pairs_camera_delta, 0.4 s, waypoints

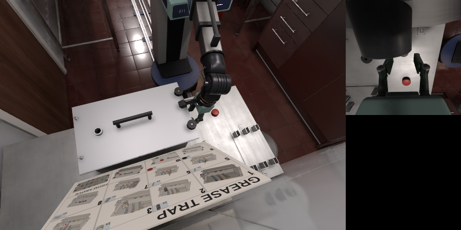R 91 2 777, -24 46 86, -31 -87 38, 52. Camera 767, 6 -42 -91

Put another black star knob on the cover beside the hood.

position x=-6 y=+23 z=+47 rotation rx=-0.5 ry=+0.0 rz=-0.5
